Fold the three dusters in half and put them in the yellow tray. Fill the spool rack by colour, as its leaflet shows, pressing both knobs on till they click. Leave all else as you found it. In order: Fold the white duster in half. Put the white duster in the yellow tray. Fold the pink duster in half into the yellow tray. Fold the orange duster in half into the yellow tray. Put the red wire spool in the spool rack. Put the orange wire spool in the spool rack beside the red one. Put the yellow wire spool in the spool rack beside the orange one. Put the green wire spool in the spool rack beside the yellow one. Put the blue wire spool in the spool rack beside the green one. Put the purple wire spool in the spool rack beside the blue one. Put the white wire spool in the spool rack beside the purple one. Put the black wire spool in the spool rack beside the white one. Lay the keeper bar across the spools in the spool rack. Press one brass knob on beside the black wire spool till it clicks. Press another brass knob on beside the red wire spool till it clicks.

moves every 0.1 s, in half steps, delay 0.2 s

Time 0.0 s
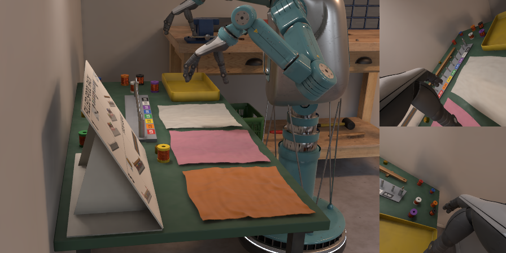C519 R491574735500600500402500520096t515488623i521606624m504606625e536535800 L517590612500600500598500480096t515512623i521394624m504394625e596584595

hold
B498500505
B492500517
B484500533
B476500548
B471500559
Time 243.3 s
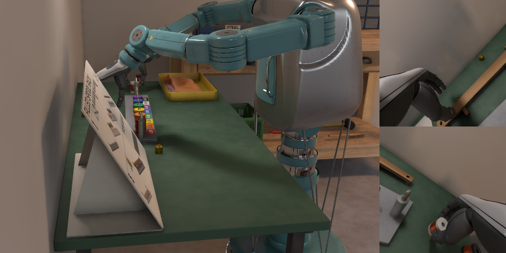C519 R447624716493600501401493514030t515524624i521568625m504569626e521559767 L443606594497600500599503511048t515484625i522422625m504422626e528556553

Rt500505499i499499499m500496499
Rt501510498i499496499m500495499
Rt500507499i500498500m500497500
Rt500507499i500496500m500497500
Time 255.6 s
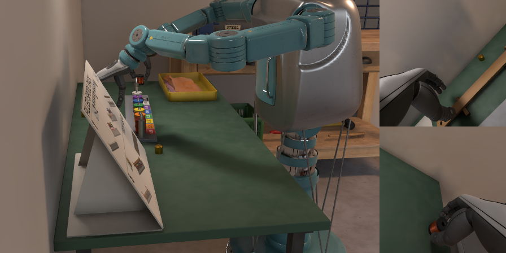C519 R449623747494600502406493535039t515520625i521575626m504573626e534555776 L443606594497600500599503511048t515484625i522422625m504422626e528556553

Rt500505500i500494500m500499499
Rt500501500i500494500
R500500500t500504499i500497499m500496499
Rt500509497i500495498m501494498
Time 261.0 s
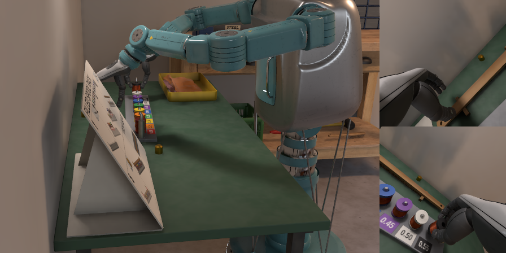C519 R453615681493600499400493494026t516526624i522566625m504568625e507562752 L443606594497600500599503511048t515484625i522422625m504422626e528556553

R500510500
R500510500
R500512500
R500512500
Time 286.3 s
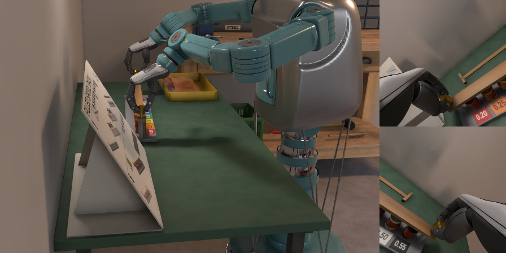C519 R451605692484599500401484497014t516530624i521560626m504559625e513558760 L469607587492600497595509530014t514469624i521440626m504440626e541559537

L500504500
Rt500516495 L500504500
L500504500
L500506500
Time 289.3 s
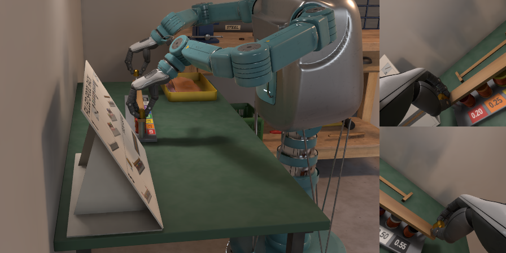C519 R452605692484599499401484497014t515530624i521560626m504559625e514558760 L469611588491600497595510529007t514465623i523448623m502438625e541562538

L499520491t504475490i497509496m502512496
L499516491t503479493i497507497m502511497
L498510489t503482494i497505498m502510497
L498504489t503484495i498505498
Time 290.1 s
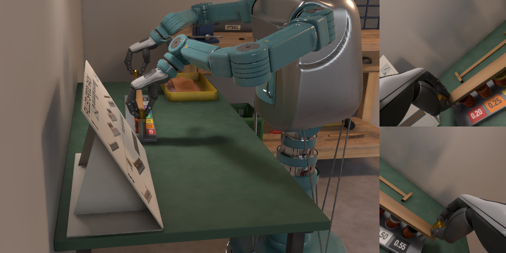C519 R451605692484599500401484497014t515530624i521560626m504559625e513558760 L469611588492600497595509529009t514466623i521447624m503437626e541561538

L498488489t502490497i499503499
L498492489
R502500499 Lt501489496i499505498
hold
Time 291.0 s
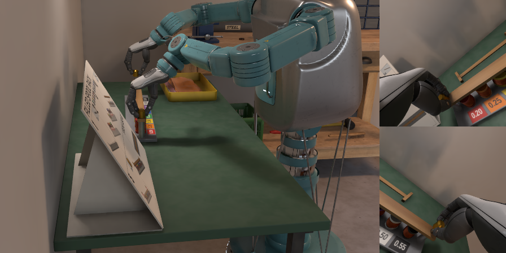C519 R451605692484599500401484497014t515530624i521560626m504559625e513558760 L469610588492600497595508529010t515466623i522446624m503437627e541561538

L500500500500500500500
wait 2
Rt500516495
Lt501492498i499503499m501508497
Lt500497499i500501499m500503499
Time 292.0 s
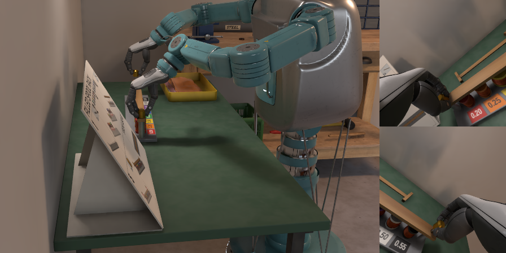C519 R451605692484599500401484497014t515530624i521560626m504559625e514558760 L469610588492600497595508529012t514467624i522445624m503435627e541562538

Lt501506500i500491501m500495499
Lt501512500i500482501m501491498
Lt501515501i500475501m501489499
Lt501511501i499485501
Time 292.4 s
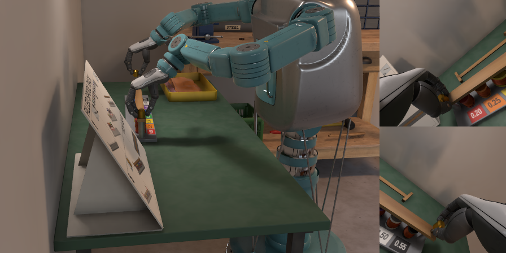C519 R451605692484599500401484497014t515530624i521560626m504559625e514558760 L469610588492600497595508529021t514471624i522439624m503431626e541562538

Li499495500
hold
hold
hold
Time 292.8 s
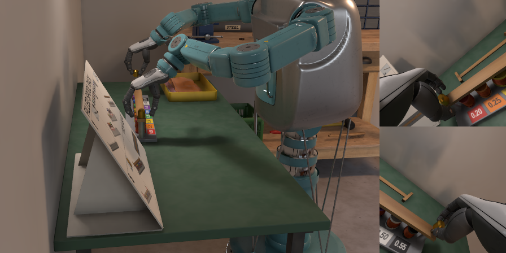C519 R451605692484599500401484497014t515530624i521560626m504559625e514558760 L469610588492600497595508529047t515484625i521422625m504422626e541561538

hold
Lm501500500
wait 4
L500498500
L500488493
L500476488501498502500
L499468491
L501466494
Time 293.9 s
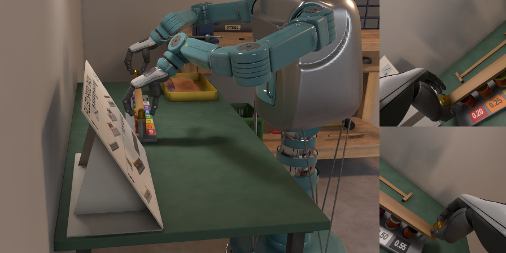C519 R451605692484599500401484497014t515530624i521560626m504559625e514558760 L469609587492600497595508529047t515484625i521422625m505422626e541561537

L506462494
L514460492
L524468490499496498500
L534478486499494498500
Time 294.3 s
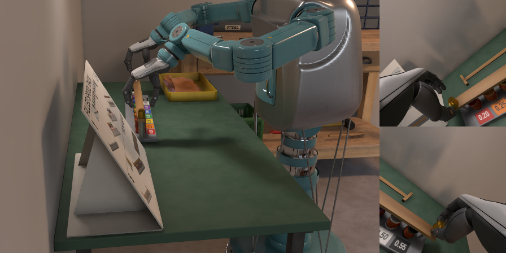C519 R451605692484599500401484497014t515530624i521560626m504559625e514558760 L470601586491600498595509530047t515484625i521422625m505422626e542558536

L540488485501494497500
Rt502516495i500489497 L543492485502494499500
L543494485502494499500e525488480
L543494485501494497500
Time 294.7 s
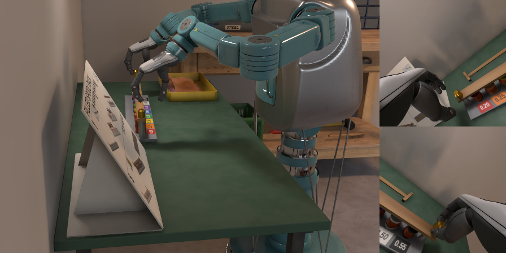C519 R451605692484599500401484497014t515530624i521560626m504559625e513558760 L477597583493600498594508533047t515484625i521422625m505422626e546556533

L542494484501494497500
L542496484501494497500
L537496487499494498500
L531496490499494498500
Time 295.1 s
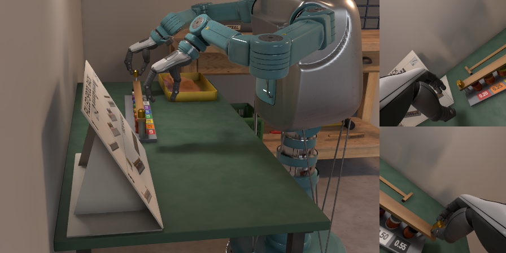C519 R451605692484599500401484497014t515530624i522560626m504559625e514558760 L486596580493600498593507537047t515484625i521422625m505422626e551554528

L522498494
L515498493502498499500
L510498496
hold
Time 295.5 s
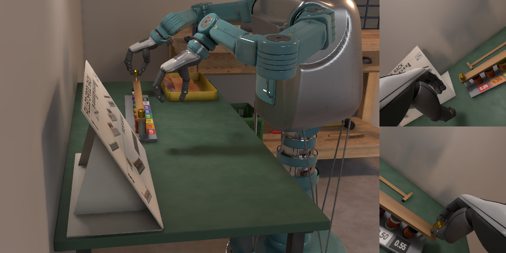C519 R451605692484599500401484497014t515530624i522560626m504559625e514558760 L492595578494600497591506540047t515484625i521422625m505422626e555554526

hold
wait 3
R500502500498500501500
hold
R501504502497500502500
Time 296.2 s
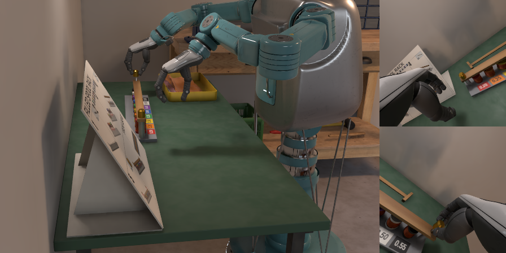C519 R451605692484599500401484497014t515530624i522560626m504559625e514558760 L493595578494600498591506540047t515484625i521422625m505422626e556554525

R502504499
R500504500498500501500t503517495i499489496
R500504500
R501506502
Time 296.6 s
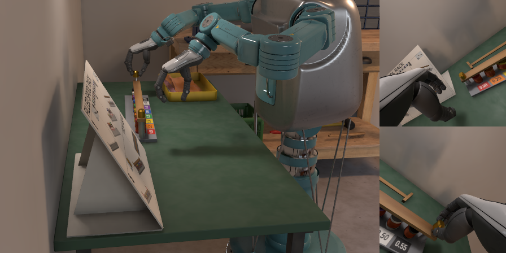C519 R452606692483599498402483497014t515530624i522560626m504559625e514559761 L493595578494600498591506540047t515484625i521422625m505422626e556554525

hold
R500504500
R500504500
R500504500
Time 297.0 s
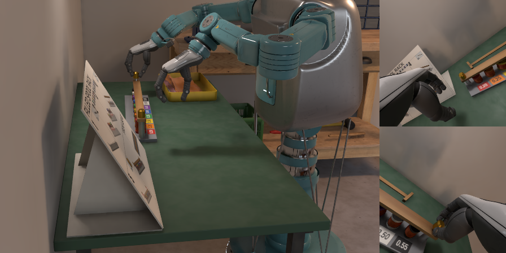C519 R452607692483598497402483497014t516531624i522560626m504559625e514559761 L493595578494600498591506540047t515484625i521422625m505422626e556554525

R500504500
R500506500
hold
R499504498
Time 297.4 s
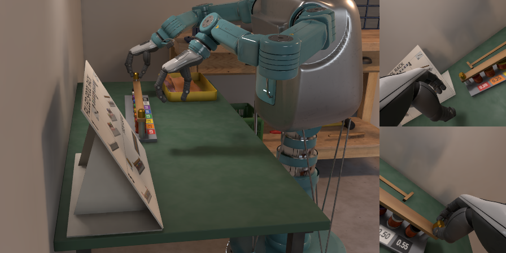C519 R452607692483598498402483497014t516531624i522560626m504559625e515559761 L493595578494600498591506540047t515484625i521422625m505422626e556554525

R499504498
R500504500
R500504500
R500506500
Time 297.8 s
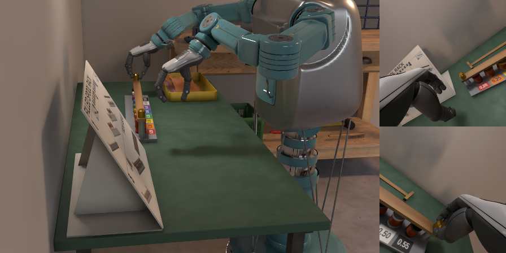C519 R452608692483598498402483498014t516530624i522560626m504559625e514560761 L493595578494600498591506540047t515484625i521422625m505422626e556554525

hold
R500506500
R500508500
R500500500
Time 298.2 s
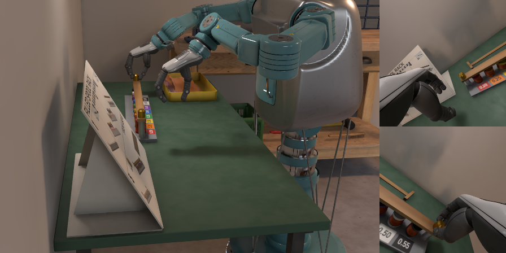C519 R452609692483598497402483498014t516531624i522560626m504559625e515560761 L493595578494600498591506540047t515484625i521422625m505422626e556554525

hold
hold
hold
hold
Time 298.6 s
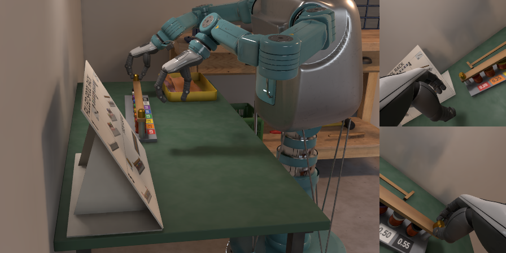C519 R452609692483598498402483497014t516531624i522560626m504559625e515560761 L493595578494600498591506540047t515484625i521422625m505422626e556554525

hold
Rt501517494i499488495
R499506498t502522492i498485494m501494497
R499510498i498484494
R500514500t502523492
R500518500m500494498
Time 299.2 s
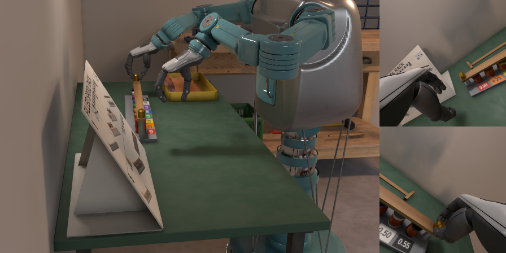C519 R452609692483598497402483498013t516531624i521560626m504559625e515560761 L493595578494600498591506540047t515484625i521422625m505422626e556554525

R500520500
R498520501
R498520501
R498522501
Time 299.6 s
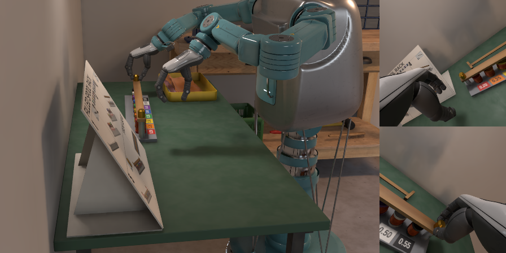C519 R452610692482598497402482498013t515531624i520560626m504559625e515561761 L493595578494600498591506540047t515484625i521422625m505422626e556554525

hold
R498522501
Rt502521493i500485494m501493497
R498524501
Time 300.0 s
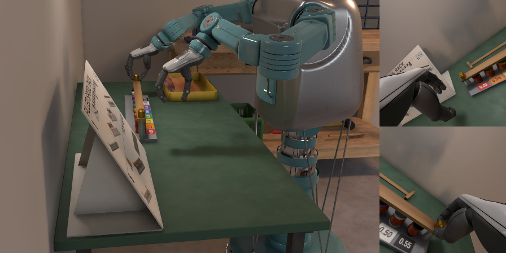C519 R452610691482598497402482497013t515531624i520559626m504559625e515561761 L493595578494600498591506540047t515484625i521422625m505422626e556554525

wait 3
R498522501t502520494i499487495
R498516501t502518495i499488496m500494498
R498510501t502516495i500489496m500495498
R498504501t502515495i500490496
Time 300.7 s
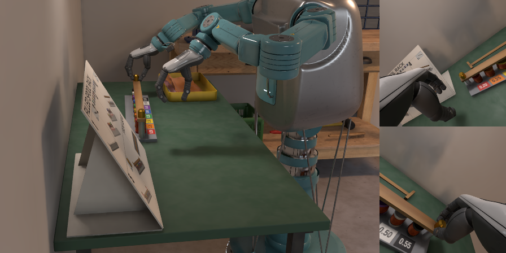C519 R452610691482598497402482498013t515531624i521559625m504559625e515561761 L493595578494600498591506540047t515484625i521422625m505422626e556554525

R498500501
R498494501t501514496i499491497
R500490500m500496498
R499488498
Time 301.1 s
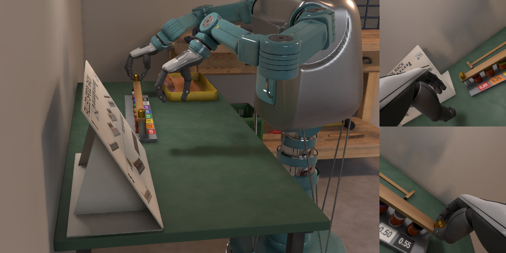C519 R452610692483599498401483498014t515530624i522559625m504559625e515561761 L493595578494600498591506540047t515484625i521422625m505422626e556554525

R499488498
R499490498
R500494500
hold
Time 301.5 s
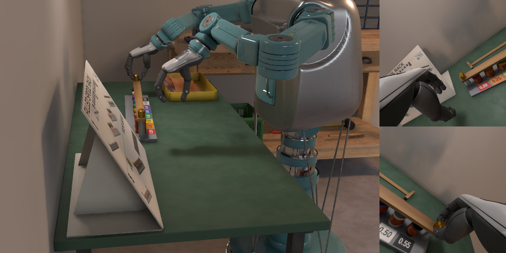C519 R452609692484599498401483497014t515530624i522559626m504559625e514561761 L493595578494600498591506540047t515484625i521422625m505422626e556554525

R500494500
hold
hold
R500498500
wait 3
Rt500510498i499493498m500497499
R500498500t500504499i500498499m500499499
Rt500499500i500501500m500501500
Rt500499500m500502500
Rt500499500i500502500m500502500
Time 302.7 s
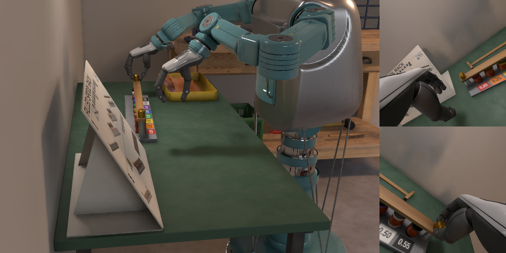C519 R452609692483598497402483497016t515529625i521559626m504559625e515561761 L493595578494600498591506540047t515484625i521422625m505422626e556554525

Rt500499500i500503500m500503500
R503502501t500495500i500507500m500507500
Rt500489499i500513500m500512500
Rt500488500i500515500m500514501
